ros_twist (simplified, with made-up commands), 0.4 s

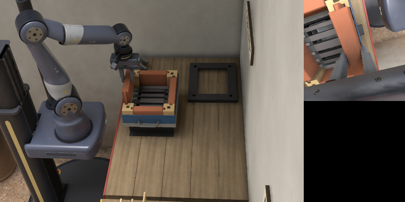R 293 131 223, 0 0 -100, -100 -1 0, 28. Base. Camera 642 -1259 1465, -13 71 -69, 99 11 -8

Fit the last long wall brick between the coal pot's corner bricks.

twist: {linear: {x: 0.000, y: -0.002, z: -0.011}, angular: {x: 0.00, y: 0.00, z: 0.00}}
gripper: {position: 0.000}
cmd_vel: {linear: {x: 0.000, y: 0.000}, angular: {z: 0.000}}
